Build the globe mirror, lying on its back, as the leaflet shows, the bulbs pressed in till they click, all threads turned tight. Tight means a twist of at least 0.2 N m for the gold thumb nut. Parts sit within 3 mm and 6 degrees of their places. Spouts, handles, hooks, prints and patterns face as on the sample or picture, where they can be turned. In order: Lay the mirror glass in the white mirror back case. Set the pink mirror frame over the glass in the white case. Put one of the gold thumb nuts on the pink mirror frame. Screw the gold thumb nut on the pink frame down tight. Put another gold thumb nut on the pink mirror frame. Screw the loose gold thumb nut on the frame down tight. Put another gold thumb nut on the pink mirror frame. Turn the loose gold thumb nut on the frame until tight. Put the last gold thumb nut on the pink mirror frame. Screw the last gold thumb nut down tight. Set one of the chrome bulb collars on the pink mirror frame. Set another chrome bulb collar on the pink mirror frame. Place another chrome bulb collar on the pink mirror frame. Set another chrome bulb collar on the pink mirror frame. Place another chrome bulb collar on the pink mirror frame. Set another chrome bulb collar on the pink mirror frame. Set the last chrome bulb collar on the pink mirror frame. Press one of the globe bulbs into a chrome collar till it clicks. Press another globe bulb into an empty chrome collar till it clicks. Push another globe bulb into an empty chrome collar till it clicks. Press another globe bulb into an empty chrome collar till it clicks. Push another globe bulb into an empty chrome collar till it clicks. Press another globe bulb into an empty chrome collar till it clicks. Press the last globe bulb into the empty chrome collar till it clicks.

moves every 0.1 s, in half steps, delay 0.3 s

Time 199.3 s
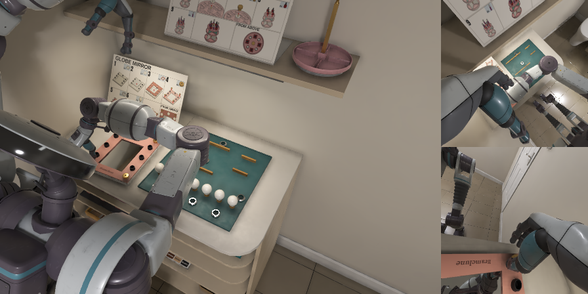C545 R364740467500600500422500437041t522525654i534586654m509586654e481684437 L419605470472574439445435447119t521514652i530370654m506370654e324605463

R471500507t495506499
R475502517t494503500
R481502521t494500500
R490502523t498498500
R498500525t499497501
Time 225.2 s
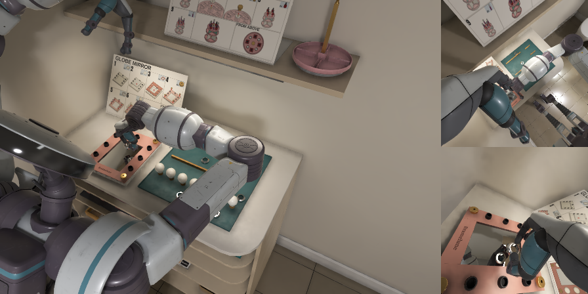C545 R405736494500600499431501572015t525533634i526580635m508556579e524675417 L419605470472574439445435447119t521514652i530370654m506370654e324605463

R451508564e434510533
R462510551e445506527
R474514536
R487516520
R496512507
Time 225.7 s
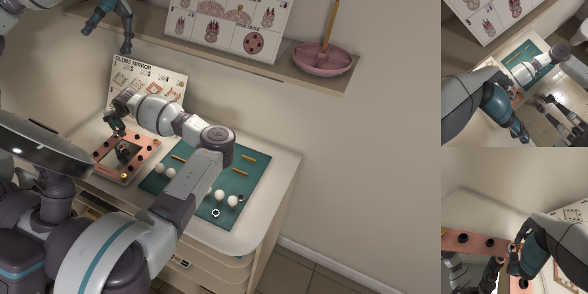C545 R389737514500600499431501572015t525533634i526580635m508556579e502676430 L419605470472574439445435447119t521514652i530370654m506370654e324605463

hold
hold
hold
R500504502
R500510502
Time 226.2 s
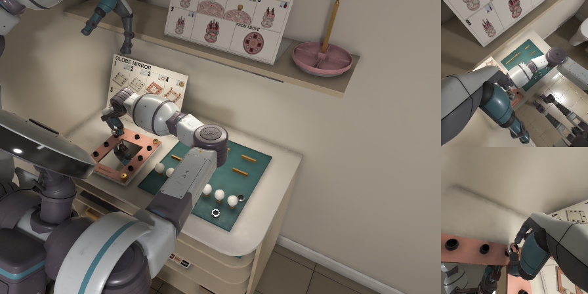C545 R386739518500600500431500572015t525533634i526580635m508556579e497678433 L419605470472574439445435447119t521514652i530370654m506370654e324605463

R500516500
R500518500
R500518500
R500516500t500503498i501495498
R498514500t500501499i500498499
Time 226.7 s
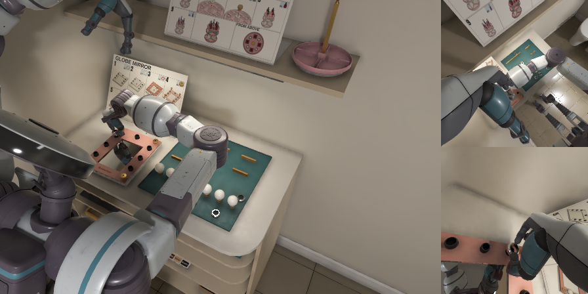C545 R386742518500600500431500572015t525533634i526580635m508556579e496679433 L419605470472574439445435447119t521514652i530370654m506370654e324605463

R498512500t500499500i500501500
R500506500500498500500
R500502500t500499500i500502500
Rt500498500i500503500m500500501
R500498500t500495500i499506500m500499506
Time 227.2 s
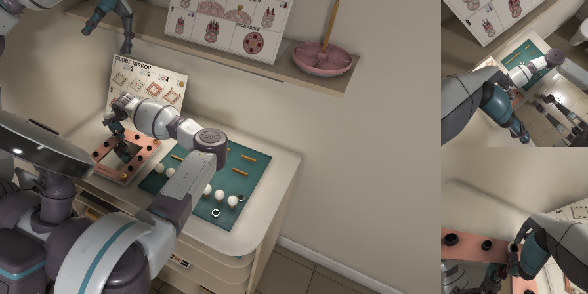C545 R386746518500600500431500572015t525533634i526581635m508556579e496682432 L419605470472574439445435447119t521514652i530370654m506370654e324605463

R500488500t500494500i499507500m500500507
R502476500500498500500t500496500m500500507
R519470493500494500500t499499500m500500507e521482493
R540472488500488500500m500499506e539482484
R565478481500486500500m500499504e559492472
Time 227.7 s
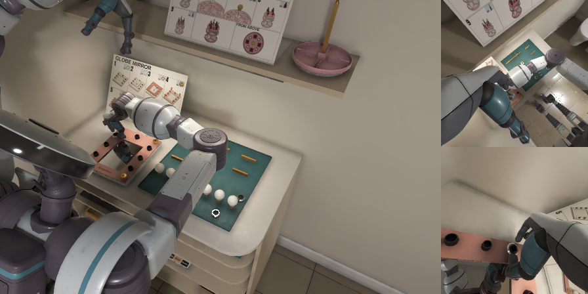C545 R386744518500600500430500572025t525527634i525588635m508555585e496681432 L419605470472574439445435447119t521514652i530370654m506370654e324605463

R582486475500486500500e568504466
R594492472500486500500m500500501e576506458
R597496469498484500500e577506453
R597498467498484500500e574508450
R597500469498486500500e569510449
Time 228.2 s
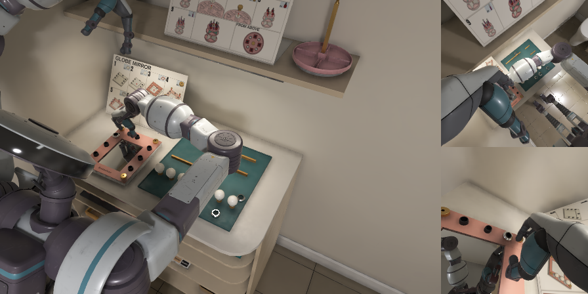C545 R401738513500600501423500563025t524527634i525589635m508554592e508679427 L419605470472574439445435447119t521514652i530370654m506370654e324605463

R599500468498486500500e565510448
R599502468498486499500e561512447
R600500470498486499500e556510446
R599502468498486500500e554510445
R599504468498484500500e550510446
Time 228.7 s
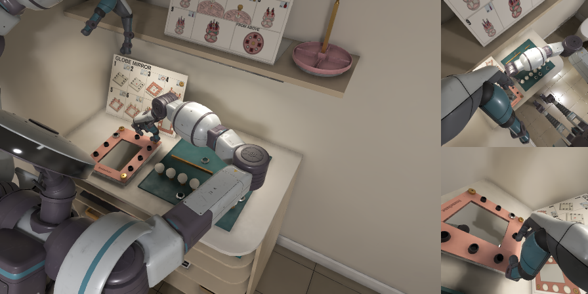C545 R427738504500600501415499552025t524527634i525589635m508554593e528681413 L419605470472574439445435447119t521514652i530370654m506370654e324605463

R599504468498484499500e544510447
R598504471498486499500e540508448
R598504471498486499500e538508449
R600506470498486500500e536508449
R598506471498486500500e533506450
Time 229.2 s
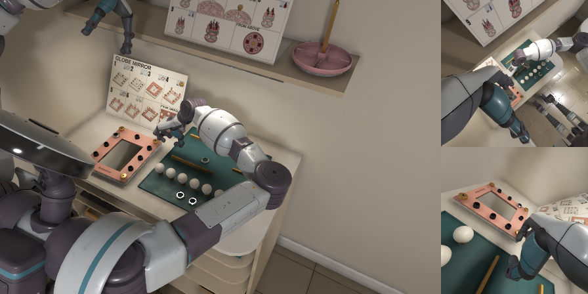C545 R454738496500600501408499540025t524527634i525589635m508554593e542684398 L419605470472574439445435447119t521514652i530370654m506370654e324605463

R591508470498486499500e526504458
R584510472498486499500e522504463
R571512478498486499500
R556512484500486498500
R537514491500488498500
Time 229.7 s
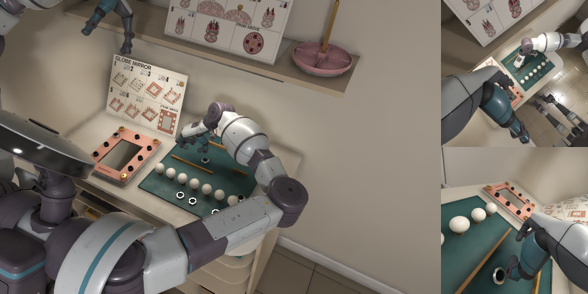C545 R479740487500600501404499528025t524527634i525589635m508554593e552686384 L419605470472574439445435447119t521514652i530370654m506370654e324605463

R523514494498490500500
R510510498
R502506500500498498500
hold
hold
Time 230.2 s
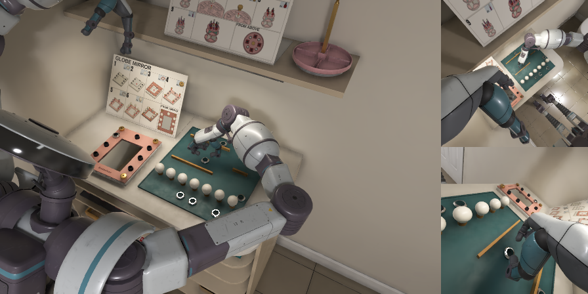C545 R490743484499600500401499517025t524527634i525589635m508554593e555688379 L419605470472574439445435447119t521514652i530370654m506370654e324605463

R500506502
R499514504
R499522502
R499524502
R498522500e499504502
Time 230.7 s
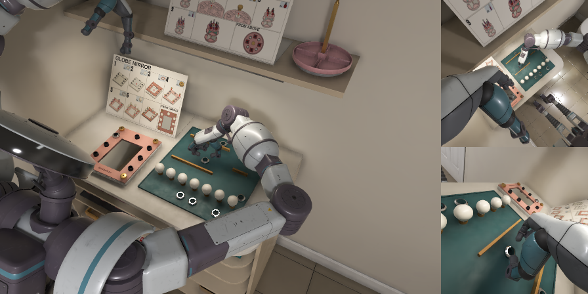C545 R491744484500600500401500516025t524527634i525589635m508554593e554688379 L419605470472574439445435447119t521514652i530370654m506370654e324605463

R498518500t500502500i500498500
R500512500t500506500i500494500
R500508500t500509500i500491500
Rt500511500i501490500
Ri500495500
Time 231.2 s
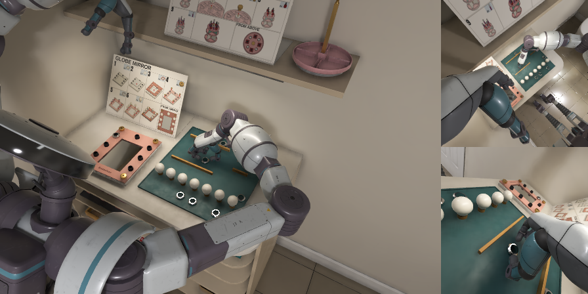C545 R490750484500600500401500516023t524528634i525588635m508554593e554690380 L419605470472574439445435447119t521514652i530370654m506370654e324605463

Rt500496499i500499499
Rt501497497i501496497m500500498
Rt501500497i501494497m500499496
Rt501504498i501494498
Rm500500496
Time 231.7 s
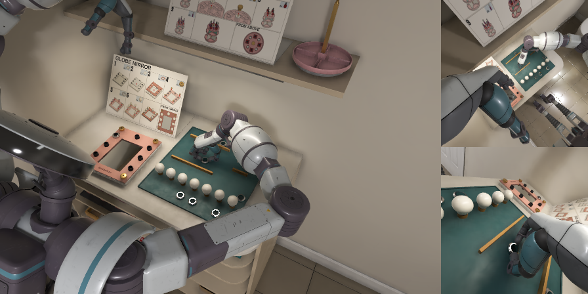C545 R490750484500600500401500516015t524533634i526581636m508554593e554691380 L419605470472574439445435447119t521514652i530370654m506370654e324605463

Ri501494498m500500496
Rt499504498m500500496
R500494500m500500496
R498482500
R492468502500498500500m500500496
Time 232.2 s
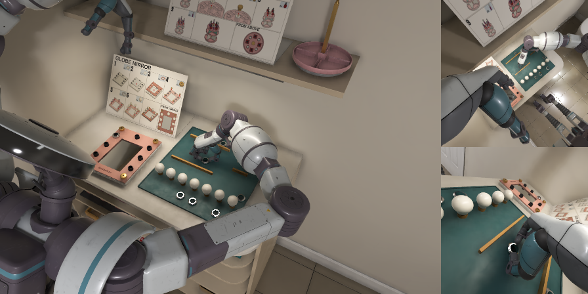C545 R490750484500600500401500516014t525533634i526580635m508554586e554691380 L419605470472574439445435447119t521514652i530370654m506370654e324605463

R482460503
R454462506500496500500m500501497e490482523
R426472511500496500500e481484538
R407482516498496500500e471492549
R395488517500496500500e465496555
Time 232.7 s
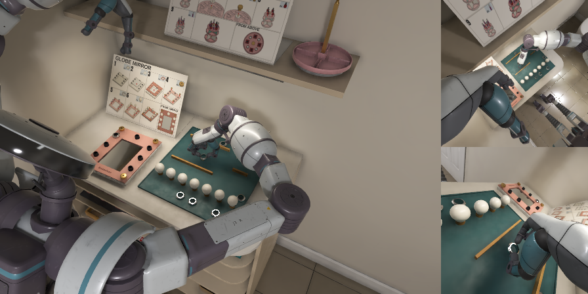C545 R487743485500600500401500515014t525533634i526581636m508554581e553689381 L419605470472574439445435447119t521514652i530370654m506370654e324605463

R391488518500496500500e461496556
R390490516500496500500e457498557
R392492515500496500500e453498558
R390492516e450498556
R391494518502496501500e447498557
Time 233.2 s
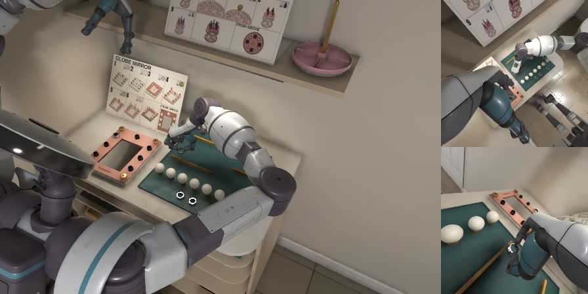C545 R461739489500600499401500511015t525533634i526581636m508555579e545686394 L419605470472574439445435447119t521514652i530370654m506370654e324605463

R391494518e444498556
R390494516500496502500e438498557
R390494516500496500500e435498554
R390496516500496500500e428498556
R389496516502496501500e427496552
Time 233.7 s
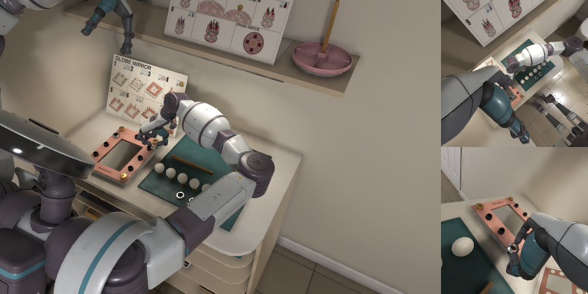C545 R431737494500600500400500508015t525533634i526581636m508555579e531685409 L419605470472574439445435447119t521514652i530370654m506370654e324605463

R389498516502496501500e426498548
R393498517e421498547
R399502516500496500500e422500541
R406502514e425498536
R421506512502496501500e433502530
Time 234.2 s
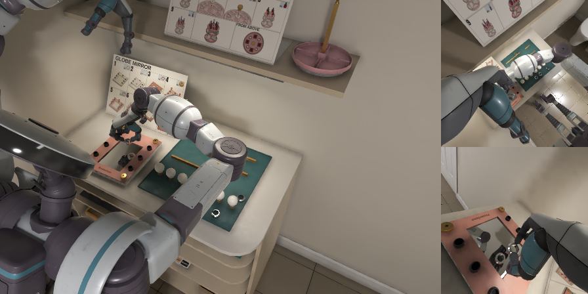C545 R401736498500600499400500504015t525533634i526581636m508555579e511684424 L419605470472574439445435447119t521514652i530370654m506370654e324605463

R437508510502496501500e449504519
R458512507
R476514504500498500500
R490510501
hold
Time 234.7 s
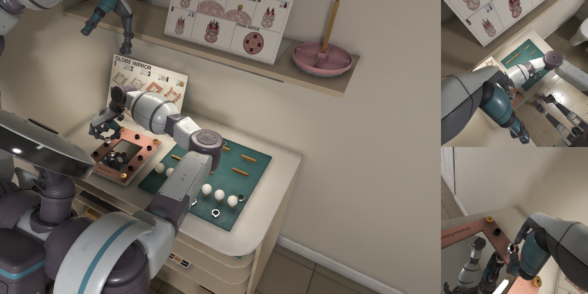C545 R380737502500600499400500501015t525533634i526581636m508555579e492684434 L419605470472574439445435447119t521514652i530370654m506370654e324605463

R500500500502500501500
hold
hold
R500504500t498503498i501493497m500501499
R498506500
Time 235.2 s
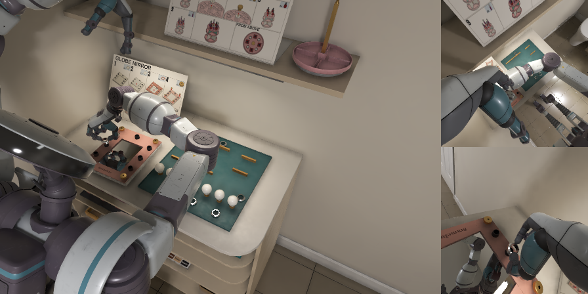C545 R377739502500600500400500500015t525533634i526581636m508555579e489686435 L419605470472574439445435447119t521514652i530370654m506370654e324605463

R498510500
R498512500
R500516500
R500516500
R500514500
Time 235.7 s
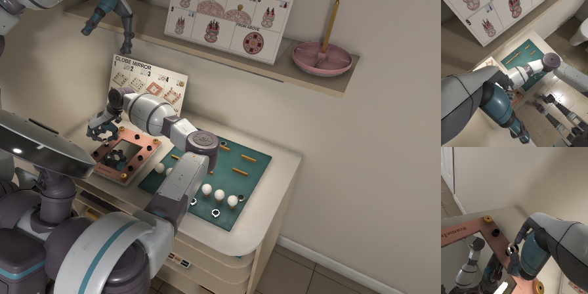C545 R377741502500600500400500500015t523533634i526581636m508556579e489686434 L419605470472574439445435447119t521514652i530370654m506370654e324605463

R500512500t500502499i501494498
R500512500t500501499i500498499
R500510500t500499500i500501500
hold
R500502500498498500500t500498500i500502500
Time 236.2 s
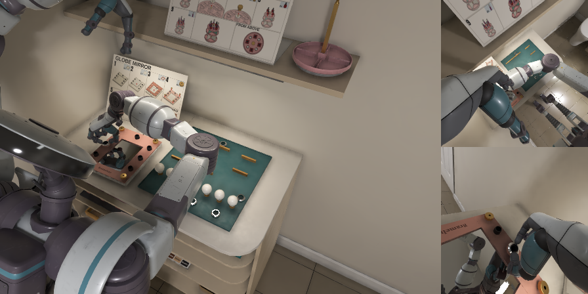C545 R377745502500600500400500500015t523533634i526580636m508556579e488689434 L419605470472574439445435447119t521514652i530370654m506370654e324605463

Rt500497500i499505500m500499505
R500498500500502500500t501494500i499508500m500500507
R500486498m500500507
R504474499500502500500t501498500m500500507e507476502
R525470502500506500500m500499506e526474495
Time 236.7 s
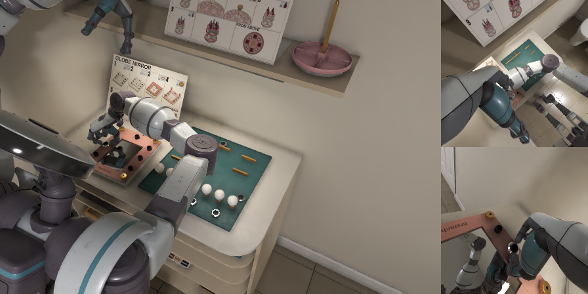C545 R377746502500600499400500499019t523530634i525584636m508555581e488690434 L419605470472574439445435447119t521514652i530370654m506370654e324605463

R550472503500508500500m500499505
R578480505500510500500m500499503
R595488507500510500500m500500502
R605492508500510500500e574494466
R609494507498510500500e575492462
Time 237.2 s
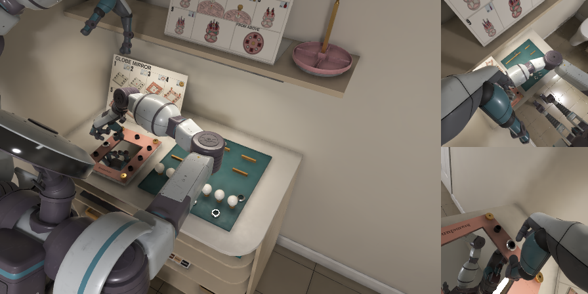C545 R384739503500600500400500504025t524527634i525589636m508554591e493686433 L419605470472574439445435447119t521514652i530370654m506370654e324605463

R613496506498510500500e574494458
R614498508500510500500
R612500508500510498500
R612502508498510499500e555502459
R612500508500510500500e557496456
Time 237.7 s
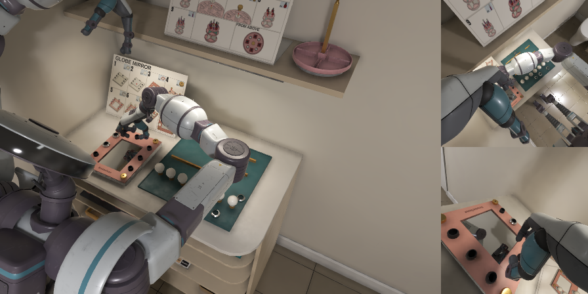C545 R413737504500600500401499514025t524527634i525589636m508555593e513684423 L419605470472574439445435447119t521514652i530370654m506370654e324605463

R612500508500510500500e553496457
R611502506500508500500e547500459
R613502506500508498500e541500460
R612502508500510498500e538502461
R612502508498510500500e536500462
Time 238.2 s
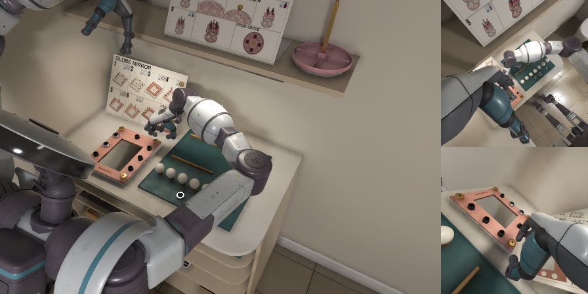C545 R444738506499600500403499523025t524527634i525589636m508555593e529685411 L419605470472574439445435447119t521514652i530370654m506370654e324605463

R611504506498510500500e533496467
R612504508500510498500e529496468
R612504508500510498500e525500469
R612506508500510498500e522500472
R605508508500510500500e519500477
